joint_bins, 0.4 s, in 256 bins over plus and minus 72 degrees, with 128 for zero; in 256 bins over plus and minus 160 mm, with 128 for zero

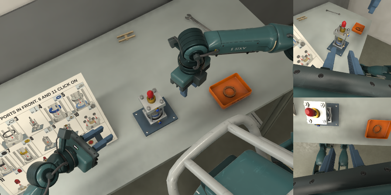R joints 111 33 -84 103 -69 101 57, 409 -107 254, 1 2 -100, 27 -96 -1, 36. L joints 89 81 -81 122 -49 44 -43, 418 180 228, 31 -83 -47, -94 -35 -1, 30. Torso joints 335. Base. Camera 43 138 1019, 46 -14 -88, -47 -88 -11

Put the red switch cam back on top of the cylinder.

132 145 133 144 136 133 130 83 128 128 128 128 128 128 128 70 128 128 128 128
